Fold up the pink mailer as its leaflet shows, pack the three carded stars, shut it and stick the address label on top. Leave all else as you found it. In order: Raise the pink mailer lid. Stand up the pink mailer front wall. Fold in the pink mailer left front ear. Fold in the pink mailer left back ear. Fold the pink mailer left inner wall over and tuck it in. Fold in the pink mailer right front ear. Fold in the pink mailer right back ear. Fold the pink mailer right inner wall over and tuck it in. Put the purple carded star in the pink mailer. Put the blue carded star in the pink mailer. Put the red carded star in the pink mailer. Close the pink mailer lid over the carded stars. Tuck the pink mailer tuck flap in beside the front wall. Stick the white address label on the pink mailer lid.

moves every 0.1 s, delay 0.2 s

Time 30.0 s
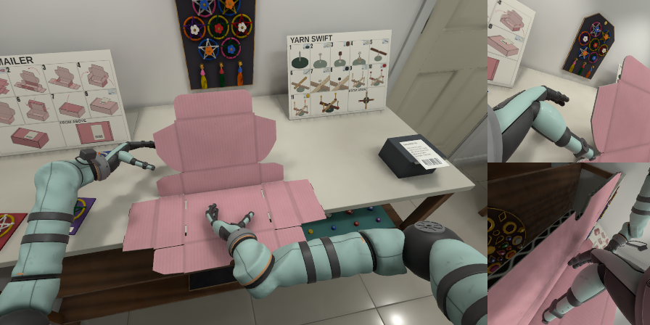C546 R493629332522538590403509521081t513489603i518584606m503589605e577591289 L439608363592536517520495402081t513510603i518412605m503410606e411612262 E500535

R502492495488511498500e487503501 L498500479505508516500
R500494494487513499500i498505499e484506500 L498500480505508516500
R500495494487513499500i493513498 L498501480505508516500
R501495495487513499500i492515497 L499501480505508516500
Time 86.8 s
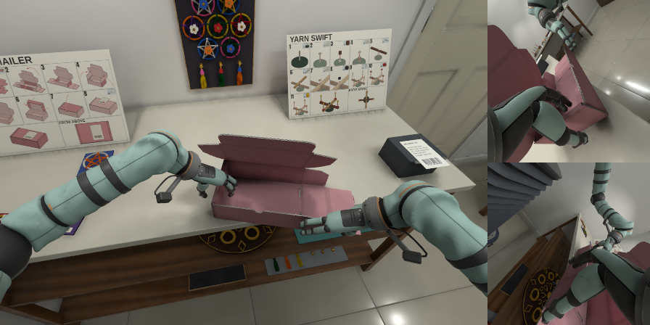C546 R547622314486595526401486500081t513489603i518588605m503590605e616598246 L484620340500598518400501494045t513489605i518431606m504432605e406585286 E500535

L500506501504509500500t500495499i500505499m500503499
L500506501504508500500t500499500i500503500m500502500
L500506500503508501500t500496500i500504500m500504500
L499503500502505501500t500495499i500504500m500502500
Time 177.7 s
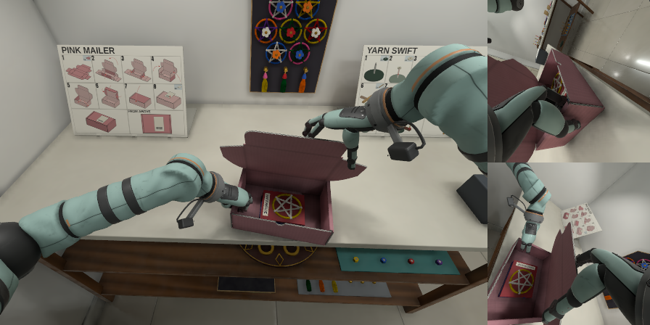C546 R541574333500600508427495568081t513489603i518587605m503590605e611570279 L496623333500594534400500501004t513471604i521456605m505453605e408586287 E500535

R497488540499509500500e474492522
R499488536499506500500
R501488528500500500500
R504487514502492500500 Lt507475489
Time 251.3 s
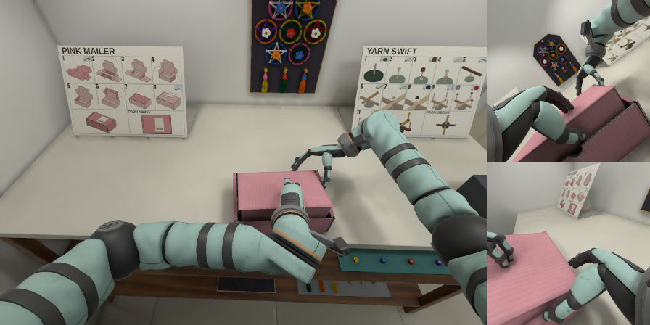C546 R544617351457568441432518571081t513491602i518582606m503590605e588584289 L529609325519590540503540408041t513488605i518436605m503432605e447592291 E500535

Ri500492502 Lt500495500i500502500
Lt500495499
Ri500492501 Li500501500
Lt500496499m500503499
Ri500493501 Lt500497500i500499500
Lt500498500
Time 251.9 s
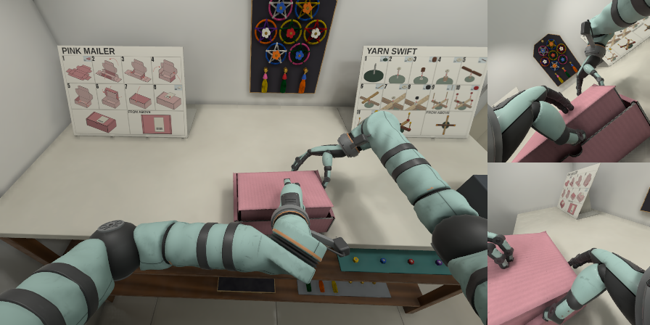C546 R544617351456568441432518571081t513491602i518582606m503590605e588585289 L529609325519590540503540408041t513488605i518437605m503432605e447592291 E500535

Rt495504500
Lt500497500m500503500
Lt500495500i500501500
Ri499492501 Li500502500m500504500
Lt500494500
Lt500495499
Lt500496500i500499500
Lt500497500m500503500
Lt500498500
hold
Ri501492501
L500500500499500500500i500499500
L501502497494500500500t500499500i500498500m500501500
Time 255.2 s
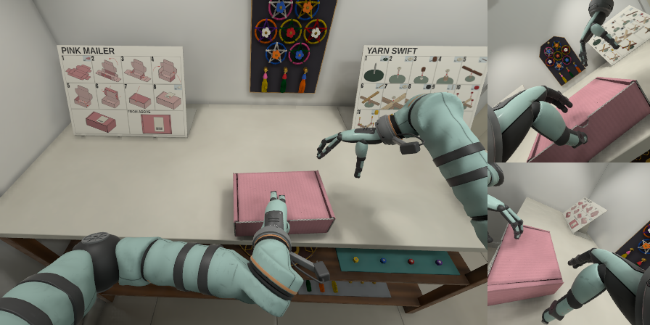C546 R559600347478596485423492563081t513489603i517585605m503590605e606586275 L521613319522585547503548412050t512492605i518430605m503430606e438597288 E500535

R512491480512505493500 L498502516e496489508
R507494487508503495500 L498500518
R502497495 L498498516t500501500i500502500m500503500
L497489501498501499500i500505500m500505500
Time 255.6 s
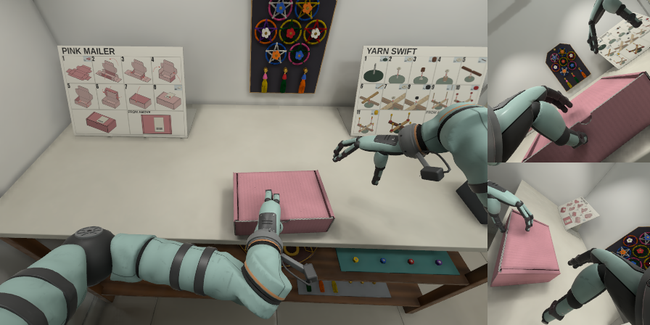C546 R565596340488599507427486567081t513489603i517585605m503590605e614588263 L519616324522580555503556417050t512492605i518430605m503430606e436594290 E500535

L496479484496502497500m500506500e494501499
L493474481492503494500i500505500m500506500e490499499
L490473487489503492500t500501500i500505500m500506500e484494501
L489473492488504491500t500498500i500502500m500502499
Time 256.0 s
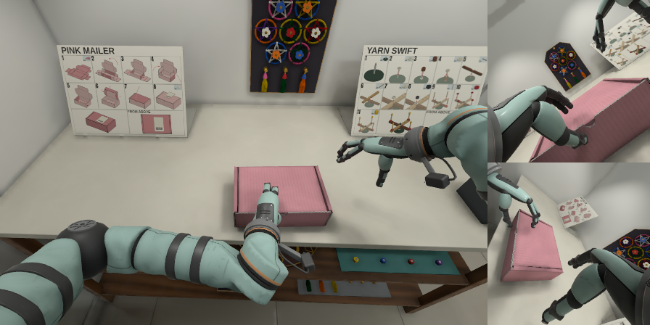C546 R566596338490599509427486567081t513489603i517586605m503590605e615588261 L518610323526582551503552414046t512493605i518434605m503434606e432592290 E500535

L490475494488504491500t501487499i499507499m500504499
L493484495492503495500t500496500i500502500m500501500
Lt500496500
Lt500498500
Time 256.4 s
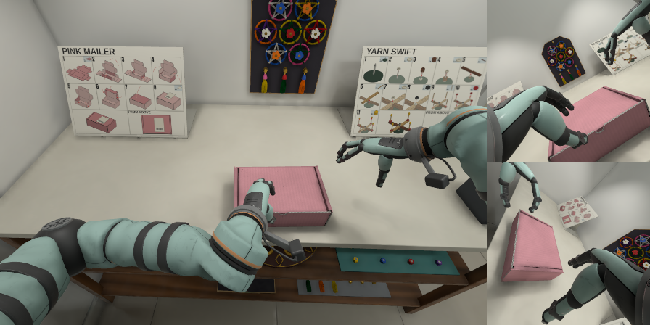C546 R566596339490599509427486567081t513489603i517586605m503590605e615589261 L515601320538586535504537407040t513491605i518438605m503438605e427590291 E500535

L500498499t501487498i500507499m500504499
Lt500497500i500499500m500500499
Lt500496499i500502499m500501499
Lt499502500i500496500m500498500
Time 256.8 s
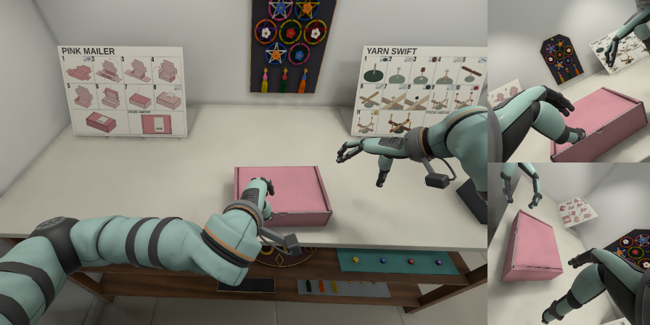C546 R566596339490599509427486567081t513489603i517586605m503590605e615589261 L514599320539586533503534406027t513481604i518442605m503441605e426590291 E500535

hold
Lt500501501
hold
hold
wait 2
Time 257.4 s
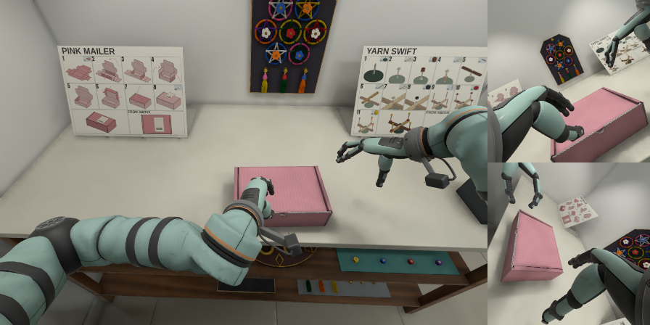C546 R566596339490599509427486567081t513489603i517587605m503590605e615589261 L514599320539586533503534406030t513482605i518439605m503440605e426590291 E500535

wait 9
E493500
E472498
E444496
E423495
E423495
E445497
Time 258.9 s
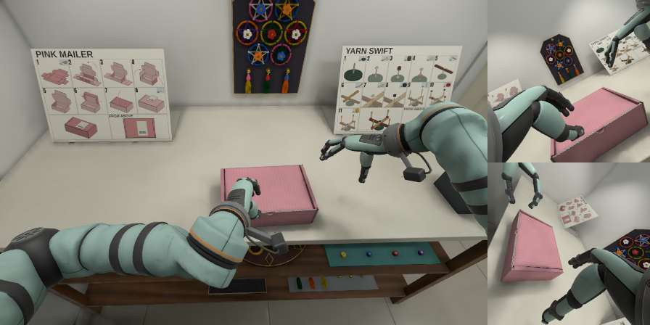C545 R555596344489599508421486560081t513489603i517587605m503590605e612589272 L505600321536586536512534407030t513482605i518439605m503440605e420590284 E494535

hold
hold
hold
hold
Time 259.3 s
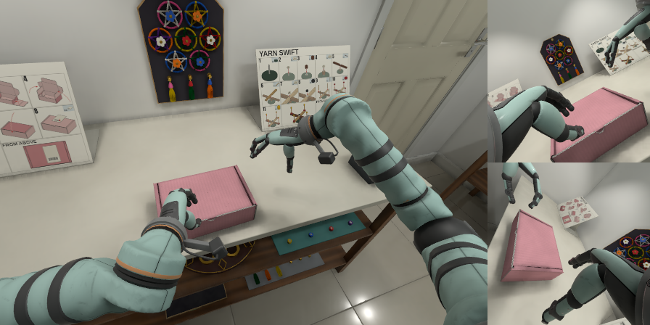C544 R522597355487599505408486536081t513489603i517587605m503590605e596589301 L480600318525586545537534414030t513482605i518439605m503440605e408590260 E478534

hold
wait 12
R523501498504505504500t500510501i500496500m500495500
R546504498508510508500t500515501i500490500m500490500e527520461
R555505497509512509500t500516501i500489500m500488500e525524454
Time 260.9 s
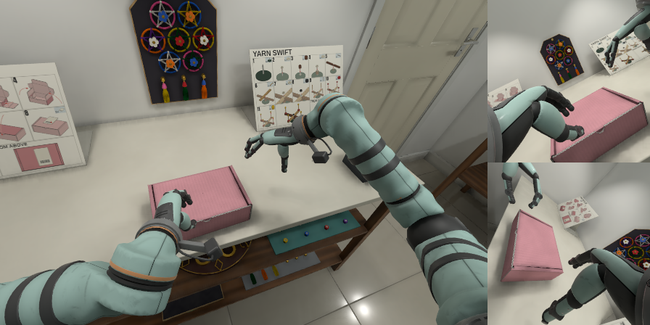C544 R522597355486599506408485536081t513489603i517587605m503590605e595589301 L480600318524586545538534414030t513482605i518439605m503440605e408590259 E478534

R555505497509512508500t500514500m500488500e518523454
R554506499509512508500t500513500i500492499m500488500e511523455
R553506500509512508500t500513500i500489500m500488500e504522458
R553507500509512508500t500512500i500488500m500488500e499521462
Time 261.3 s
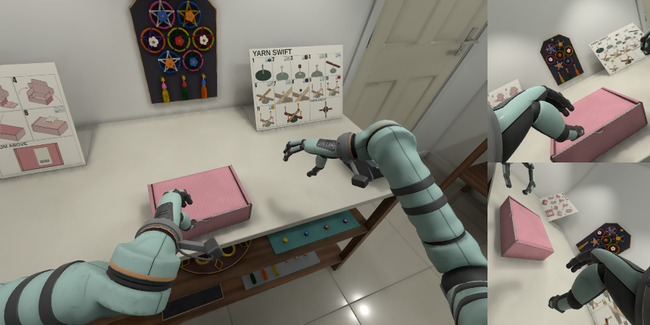C544 R549600355474593525421465550053t513509604i517575605m503575605e607601277 L479600318524586545537534414030t513482605i518439605m503440605e408590259 E478534

R553508501509512508500t500504500i500488500m500488500e495519466
R553509502509512508500t500502500i500495500m500495500e491518473
R553509503509512508500t500502500i500495500m500495500e488516479
R553510504509512508500i500497500m500496500e487514486
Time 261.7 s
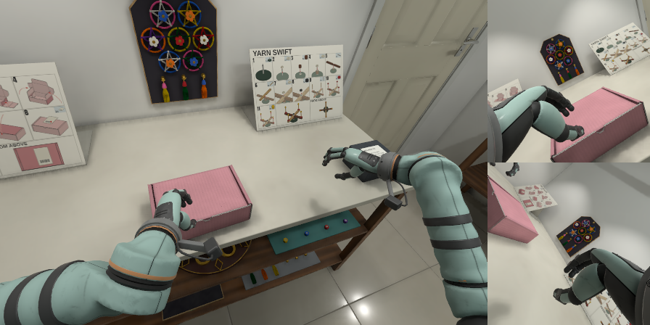C544 R572603357469585542436448557031t513518604i517561605m503561605e605609261 L479600318524586545537534414030t513482605i518439605m503440605e408590259 E478534

R552510505509512508500t500499500i500499500m500499500e486511492
R551510505509512509500t501508498i500494499m500497499e487509498
R551510505509512509500t500501500i500499500m500499500e488507503
R552510505509513508500t500506499i500496499m500497499e490506508
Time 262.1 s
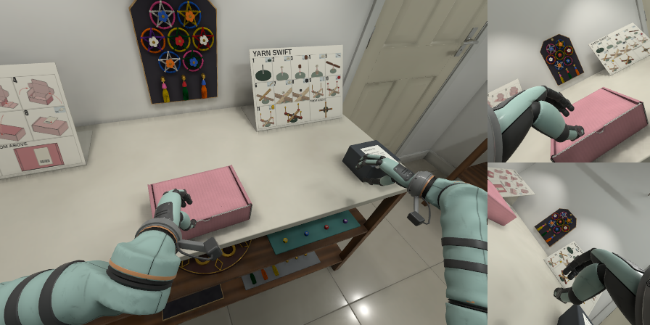C544 R593607359467576557452435559027t513519604i517559605m503559605e601614257 L479600318524586545537534414030t513482605i518439605m503440605e408590259 E478534

R552510506509513508500t501512497i500492498m500495499
R551510506509512508500t500499500i500501500m500500501
R547509505509511508500t499496501m500502501
R528505503505508505500t499492502m500503501
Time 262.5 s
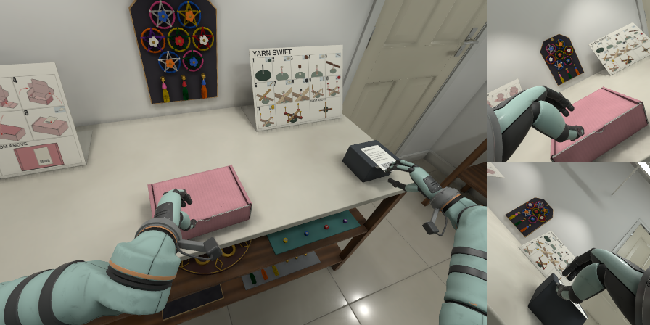C544 R619612362470561574474421555012t514529602i517552604m503555604e598615262 L479600318524586545538534414030t513482605i518439605m503440605e408590259 E478534

hold
hold
hold
hold
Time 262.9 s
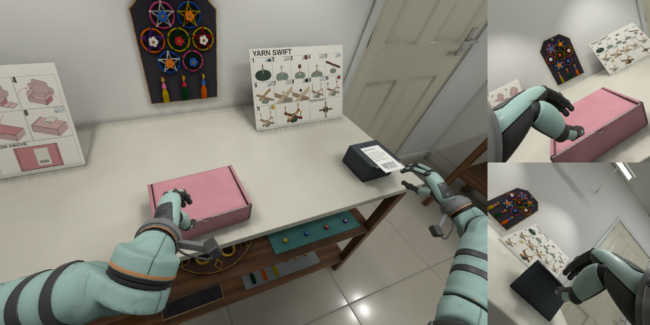C544 R626614363473556578482417553024t513521604i517557605m503558605e597615264 L479600318524586545538534414030t513482605i518439605m503440605e407590259 E478534

hold
hold
R500498500
hold
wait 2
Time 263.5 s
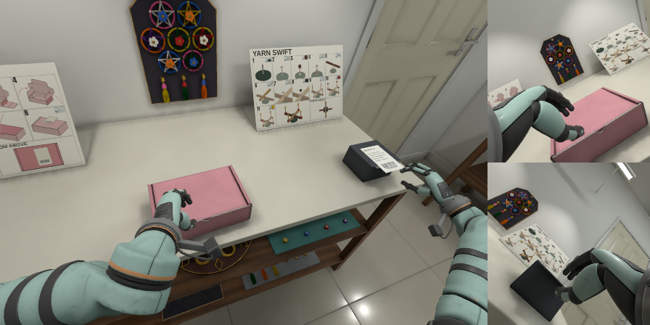C544 R627614364473556578482417553024t513521604i517557605m503558605e597614265 L479600318524586545538534414030t513482605i518439605m503440605e408590259 E478534

R497499511
R495501522501499500500
R496501519
R496500511
R497498506
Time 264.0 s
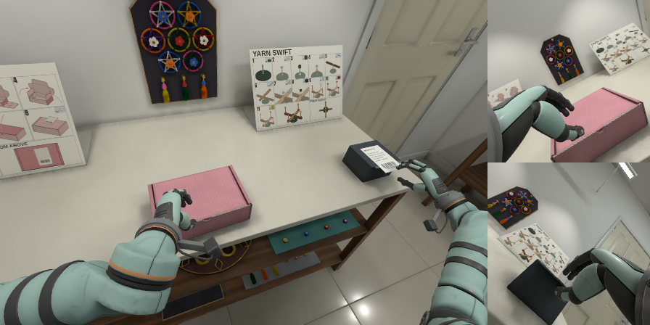C544 R625615370472556578481417552024t513521604i517557605m503558605e597612271 L479600318524586545538534414030t513482605i518439605m503440605e408590259 E478534

R497498505
hold
R499498500
Rt500503500i500499500m500497500
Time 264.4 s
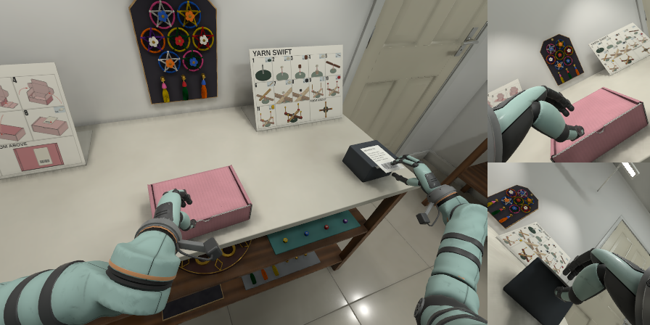C544 R624615373472556578481417552024t513521604i517557605m503558605e596612273 L479600318524586545538534414030t513482605i518439605m503440605e408590259 E478534

Rt500506500i500496500m500494500
hold
Rt500505500m500494500
Rt500504500i500496500m500494499
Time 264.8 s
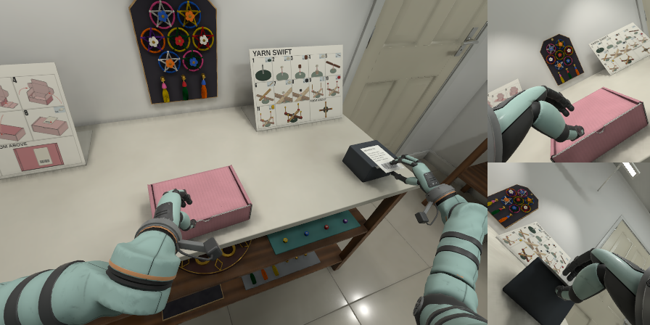C544 R624615374472556578481417552016t513525604i517554605m503553606e596612273 L479600318524586545538534414030t513482605i518439605m503440605e408590259 E478534

Rt500504500m500494499
Rt500504500i500496500m500495500
Rt500504500i500496500m500495500
Rt500504500i500496500m500501500
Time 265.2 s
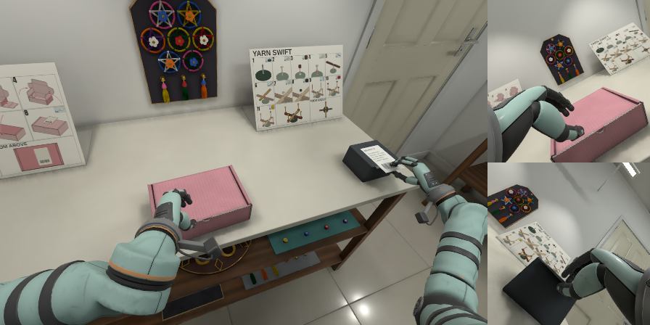C544 R624615374472556578481417552007t513530604i517551605m503548605e596612273 L479600318524586545538534414030t513482605i518439605m503440605e408590259 E478534

Rt500504500i500496500
Rt500506500i500496500
Rt500504499i500499500m500499499
Rt501514494i500492496m500494498
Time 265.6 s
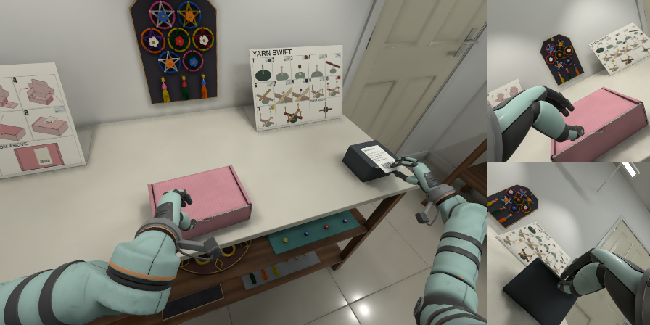C544 R624615374472556578481417552003t513532605i517547606m503549605e596612273 L479600318524586545538534414030t513482605i518439605m503440605e408590259 E478534

Rt503526486i499483491m501490495
R499497499t505533479i499477487m501486494
R500490498499500500500t505530481m501486493
R501480495t504528483
